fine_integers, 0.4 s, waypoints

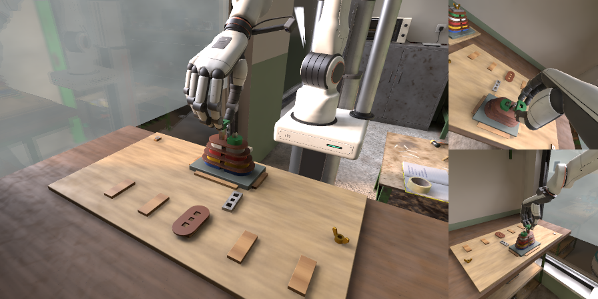R 546 -114 150, 3 1 -100, 99 -10 3, 25, tips 22 44 176, 30 91 178, 5 90 177, -18 86 173, -40 89 155. Base. Camera 1054 184 380, -77 -44 -47, -51 86 1
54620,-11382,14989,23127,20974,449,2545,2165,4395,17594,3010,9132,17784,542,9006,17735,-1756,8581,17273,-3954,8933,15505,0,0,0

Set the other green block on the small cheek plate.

54607,-11344,13070,23100,20930,362,1075,2403,5753,17260,2952,7990,17480,572,8699,17544,-1757,8576,17276,-3953,8929,15507,27,76,0
